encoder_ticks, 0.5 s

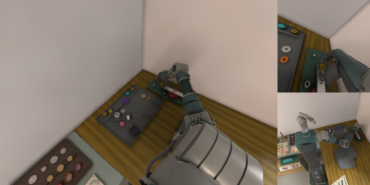R joints 5 41 36 70 44 -66 -27, 435 -637 57, 0 -1 -100, 96 -29 0, 35, tips 15 22 124, 24 71 125, 7 72 125, -10 40 66, -21 39 59. Torso joints 763. Base. Head -46 48. Camera 106 -63 683, 47 -48 -75, -72 -70 0
2104,2519,2461,2839,2551,1301,1746,35,15,22,124,24,71,125,7,72,125,-10,40,66,-21,39,59,763,0,0,2048,1528,2594

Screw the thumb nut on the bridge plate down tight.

2287,2643,2330,2503,2824,1142,1125,21,15,28,124,23,64,125,7,64,125,-11,40,66,-21,39,59,763,0,0,2048,1529,2594
